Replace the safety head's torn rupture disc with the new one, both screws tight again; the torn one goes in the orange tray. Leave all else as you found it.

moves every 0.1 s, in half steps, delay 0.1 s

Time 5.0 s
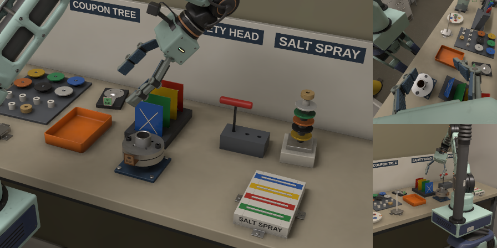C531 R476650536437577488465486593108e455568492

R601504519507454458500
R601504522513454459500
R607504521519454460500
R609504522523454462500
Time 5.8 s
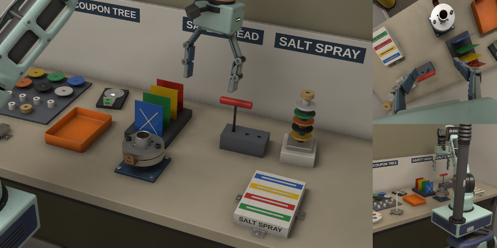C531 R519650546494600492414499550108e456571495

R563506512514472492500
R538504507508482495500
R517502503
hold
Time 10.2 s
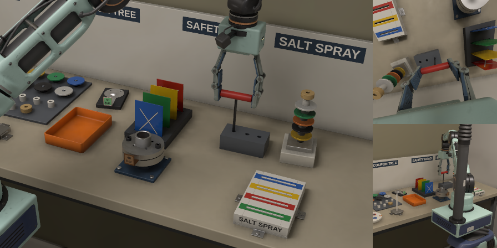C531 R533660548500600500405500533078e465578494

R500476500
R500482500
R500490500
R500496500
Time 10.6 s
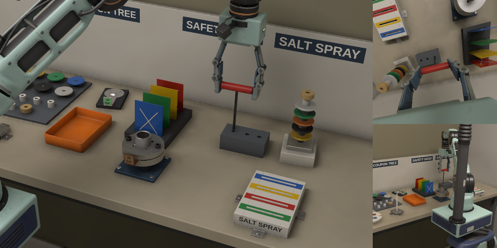C531 R533656548500600500405500533078e464578494

hold
hold
R500496500
R500492500500502500500
R497484498500508500500
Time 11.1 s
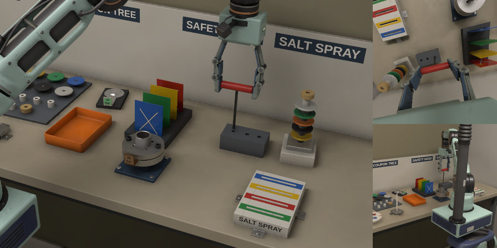C531 R533655548499600500405500533078e464578494

R489478495500518500500
R475470492500538500500
R461464488500560500500
R448460482500582500500
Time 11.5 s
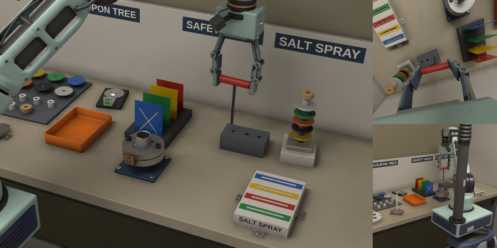C531 R530651547500600500412500547078e461574493

R438460479501596503500
R433462476501604503500
R430468476499606502500
R428478475499604502500
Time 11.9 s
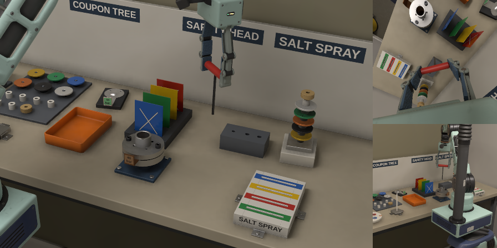C531 R517642542500600501463499593078e448561489

R427486474500606500500
R425492473500606500500
R425496473499606502500
R422500474501608503500
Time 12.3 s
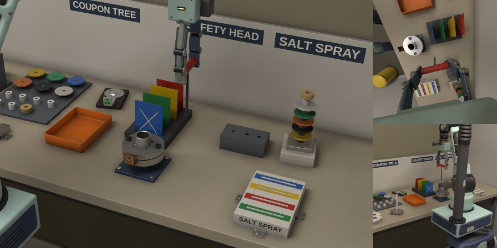C531 R501639537501600501541499591078e432551484

R424500475501604503500
R423500472499606502500
R425498473499604502500
R432498477501594503500
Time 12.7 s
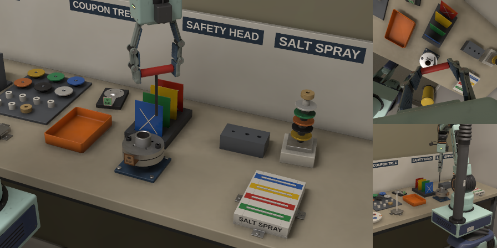C531 R484639531501600500595499532078e420545475

R443500479501582503500
R460500485499560502500
R476500493499534502500
R489500495499516502500
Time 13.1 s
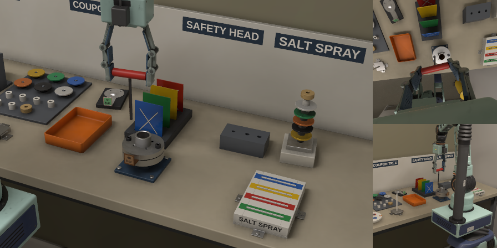C531 R471639526501600500596499473078e414542465

R497500498
hold
hold
hold
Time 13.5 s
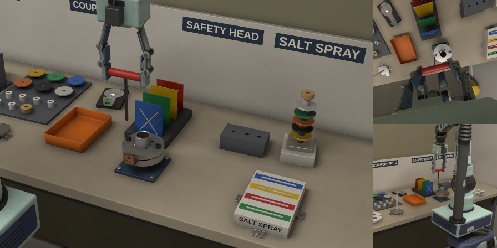C531 R470639526500600500594500466078e414542464

hold
R500504500
R501510498
R502520497500502500500
R504526498
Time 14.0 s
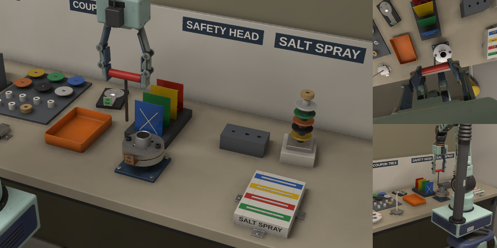C531 R470640526500600500594500466078e414542465

R504530498501502498500
R502528497
R502522497
R501514498
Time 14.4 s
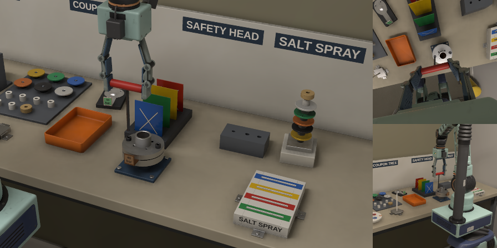C531 R471646525501600500594500465078e414542466

R500508500
R499504502
hold
R500500500
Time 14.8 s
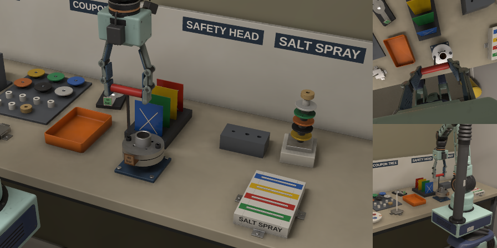C531 R471649525501600500594499465078e415543467

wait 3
R498502499
R499506497
R499506497
R500506500
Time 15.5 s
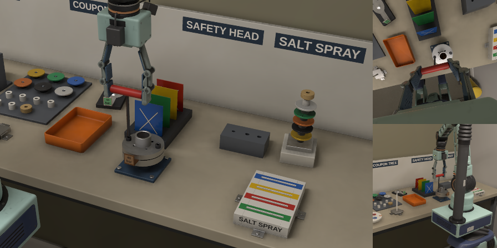C531 R471649524501600500594499465078e415543467

R500506500
R500506500
R500504500
hold
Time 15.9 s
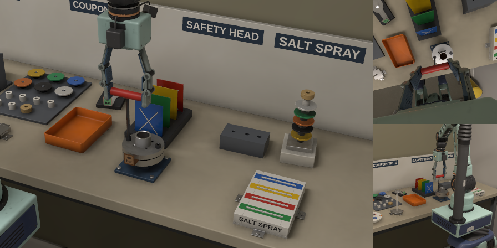C531 R471651524501600500594500465078e415543468

hold
R500500500500484500500
R502500501500464500500
R502500501498444499500
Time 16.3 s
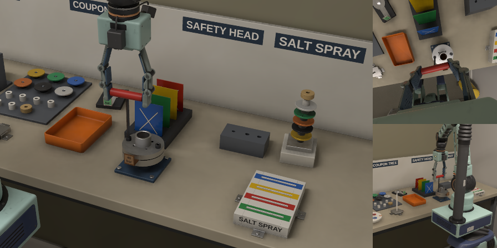C531 R471651524500600500596500474078e415543468

R500500500498426499500
R500500500500404500500
R501500498501392498500
R500500500499386497500
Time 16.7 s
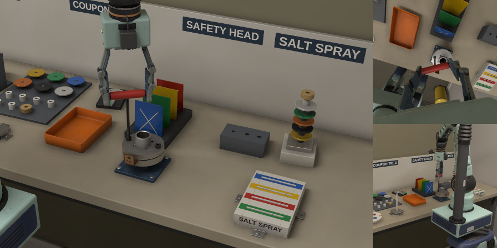C531 R471651525500600500590500544078e416543467

R500500500499382497500
R502500501498382499500
R502500501498382499500
R500500500498384499500
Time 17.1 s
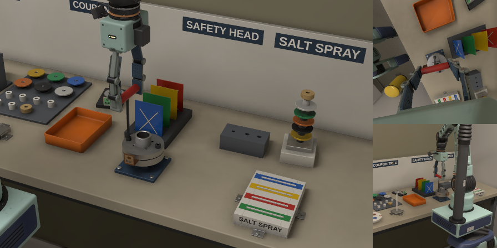C531 R471651525500600500533500595078e416543467

R501500498501384498500
R501500498501384498500
R500500500498384499500
R500500500497382498500
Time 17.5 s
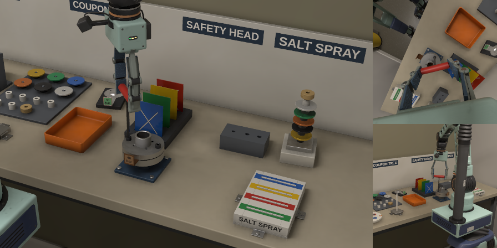C531 R471650525500600501439499579078e417543466

R500500500498382499500
R501500498498384499500
R500500500498382499500
R500500500498384499500
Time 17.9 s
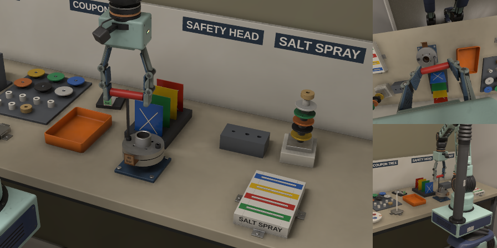C531 R471650525500600500401500513078e417543466

R500500500499382497500
R501500498499380497500
R502500501498382499500
R502500501498384499500
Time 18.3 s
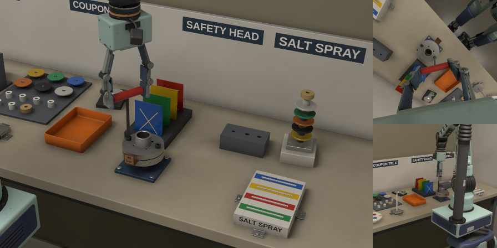C531 R471650525500600500436499423078e418543466

R500500500499384497500
R500500500501380498500
R500500500500390500500
R500496500500438500500
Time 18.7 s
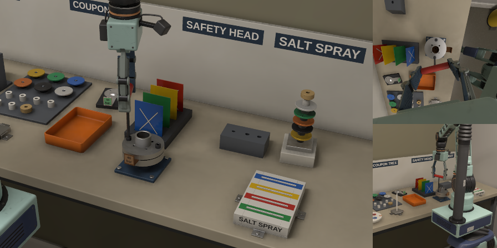C531 R471650525500600499507500400078e418543465

R500492500
R500488500501502498500
R500490500500510500500
R500494500500550500500
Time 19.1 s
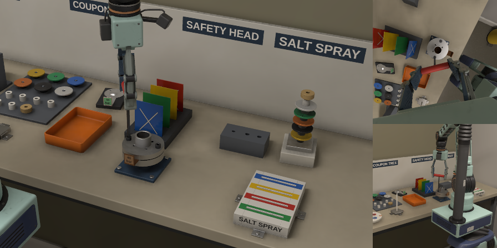C531 R471648524500600500521500402078e418543464

R500498500500592500500
R500500500502612501500
R500500500502618501500
R500500500501618503500
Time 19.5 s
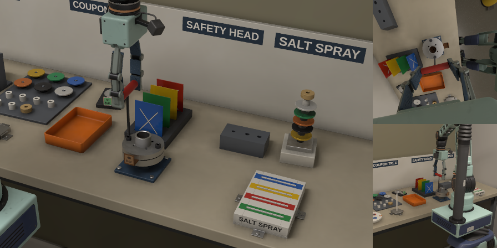C531 R471648525500600500456500410078e418543465

R500500500499616502500
R500500500500614500500
R500500500500616500500
R500498500502616501500
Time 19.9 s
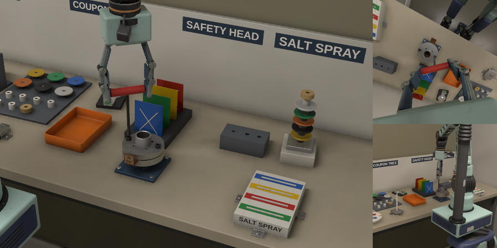C531 R471648525500600500403500476078e417543465

R500500500502618501500
R500500500502618501500
R500500500500616500500
R500500500499616502500
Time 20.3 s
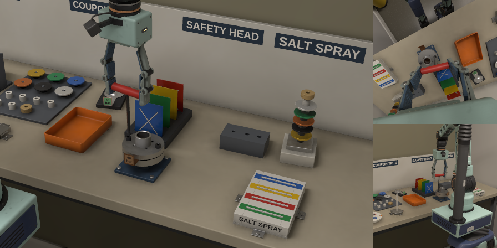C531 R471648525500600500427500568078e417542465

R500500500502618501500
R500500500502616501500
R500498500500618500500
R500500500500616500500
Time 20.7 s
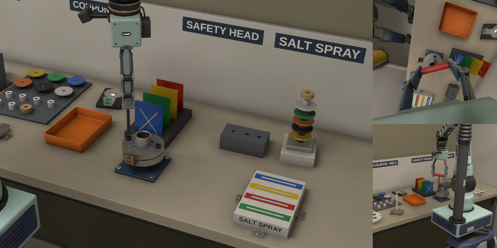C531 R471648524500600500508500600078e416543466

R499500502502616501500
R500500500502616501500
R500500500500616500500
R500500500500618500500
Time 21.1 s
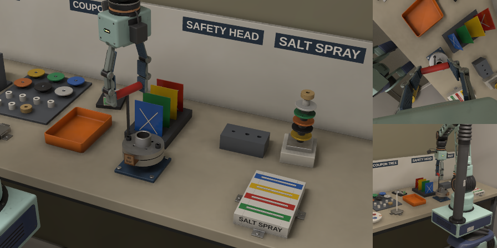C531 R471648525500600500582500558078e416543466

R500498500502618501500
R500498500502616501500
R500500500500606500500
R500502500500570500500
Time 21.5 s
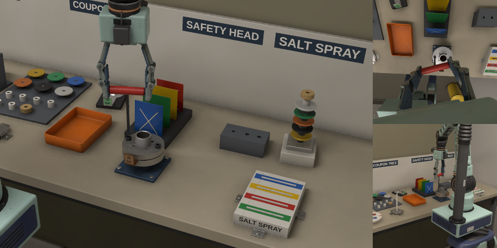C531 R471648525500600500599500485078e415543466

R500502500
R500504500
R500506500500500500500
R500508500
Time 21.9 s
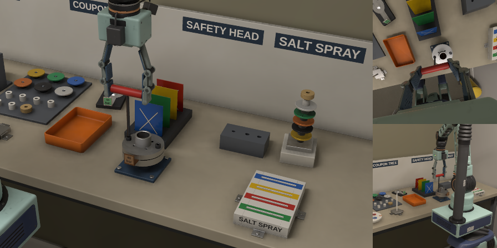C531 R471649525501600500594499465078e415543467

R500508500
R500506500
hold
hold
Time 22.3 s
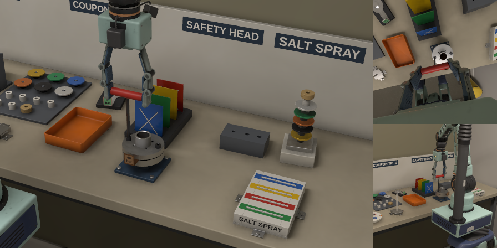C531 R471650525500600500594500465078e416543467

R500500500500452500500
R500500500498402499500
R500500500498382499500
R501500498498384499500
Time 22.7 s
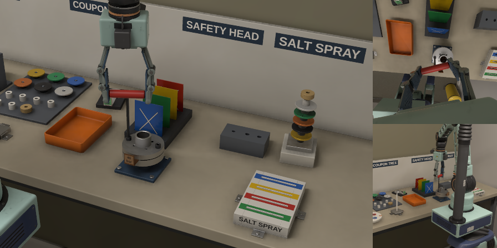C531 R471650525501600500599499512078e416543467

R501500498500384500500
R501500498500382500500
R500500500499382497500
R500500500499384497500
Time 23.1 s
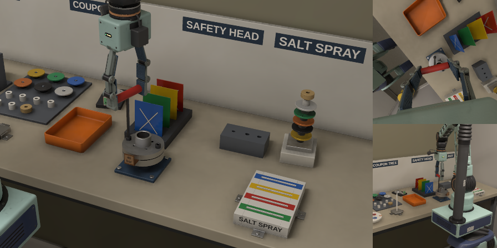C531 R471650525500600501544499590078e416543466

R502500501498384499500
R502500501498384499500
R502500501498382499500
R500500500501382498500
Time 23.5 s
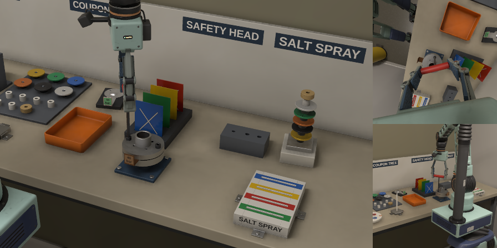C531 R471650525500600500469500595078e417543466

R500500500501382498500
R500500500499382497500
R502500501498384499500
R502500501498380499500
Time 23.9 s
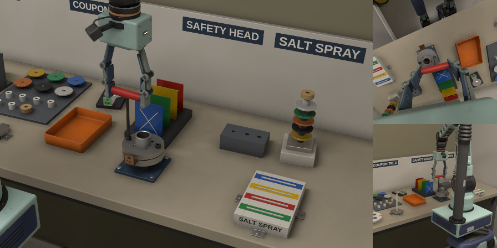C531 R471650525500600500406500535078e417543466

R500500500499382497500
R500500500501384498500
R503500499501382498500
R502500501499382497500
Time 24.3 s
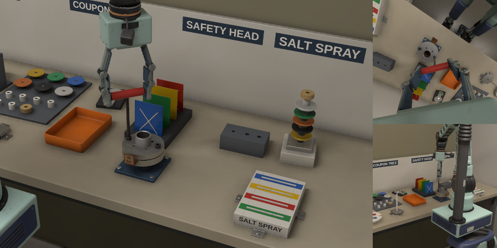C531 R471650525499600500414499449078e418543466

R500500500499384497500
R502500501499384497500
R502500501501384498500
R502500501501394498500
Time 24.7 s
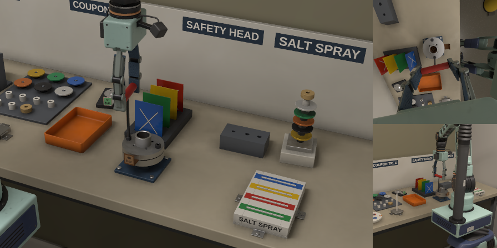C531 R471650525500600499486499401078e419543465

R500496500501438498500
R500494500
R500488500
R500488500500510500500
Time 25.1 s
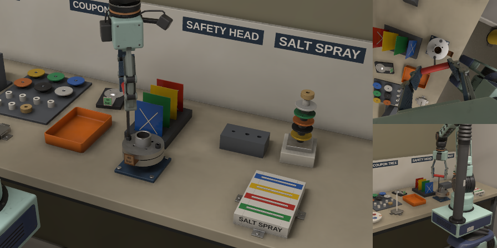C531 R471649525500600500524500403078e418543464

R500494500500552500500
R500498500500594500500
R500500500502612501500
R500500500501614503500
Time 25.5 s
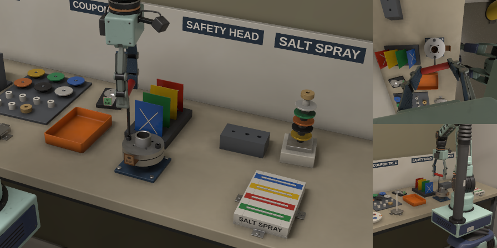C531 R471648525501600500477500403078e418542464

R500500500501618503500
R500500500500614500500
R500500500500616500500
R500500500500616500500
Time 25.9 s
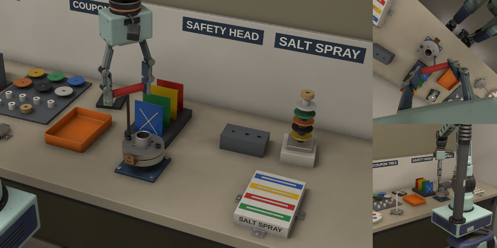C531 R471648525500600500410500456078e418543465

R500500500501618503500
R500500500502616501500
R500500500500618500500
R500500500500616500500
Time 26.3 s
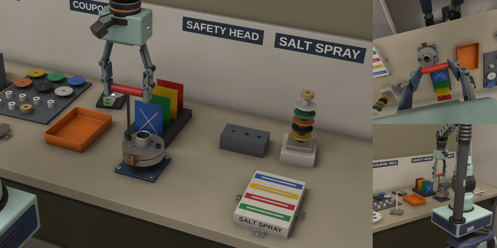C531 R471648525500600500409500542078e417543465

R500500500502616501500
R500500500502618501500
R500498500502618501500
R499500502502618501500
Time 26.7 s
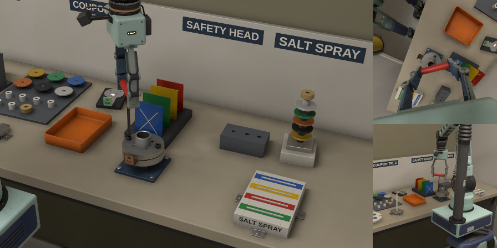C531 R471648525500600500474500597078e417542465

R500500500500616500500
R500500500499614502500
R500500500502616501500
R500500500502616501500
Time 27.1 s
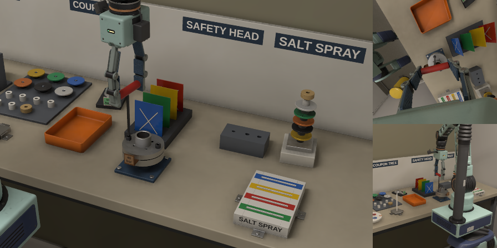C531 R471648525500600500568500573078e416543466

R498498499500614500500
R500500500500616500500
R500500500500616500500
R500500500502610501500
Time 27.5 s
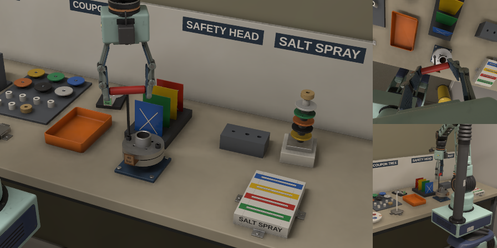C531 R471648525501600500600499506078e416543466

R499500502502566501500
R500502500500524500500
R500504500
R500506500500500500500
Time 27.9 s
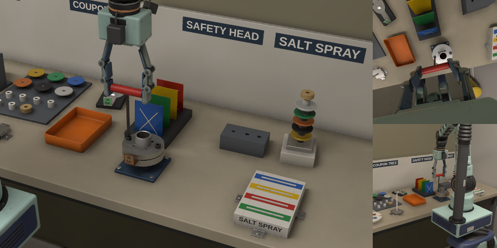C531 R471649525500600500594500465078e416543466

R500508500
R500510500
R500506500
hold
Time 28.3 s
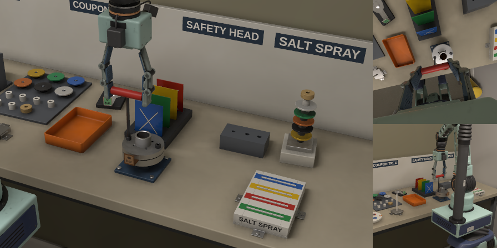C531 R471650525500600500594500465078e416543467

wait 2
R500500500500452500500
R500500500498402499500
R500500500498382499500
R500500500500384500500
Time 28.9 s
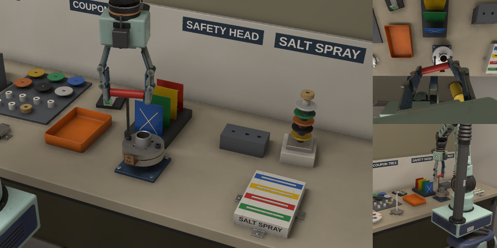C531 R471650525500600500599500512078e416543467

R501500498500384500500
R500500500499382497500
R500500500499386497500
R502500501499384497500
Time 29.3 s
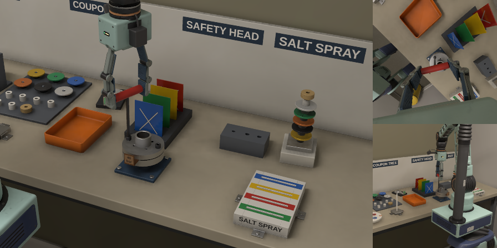C531 R471650525500600500554500584078e417543466

R502500501498382499500
R502500501498384499500
R500500500501382498500
R500500500501384498500
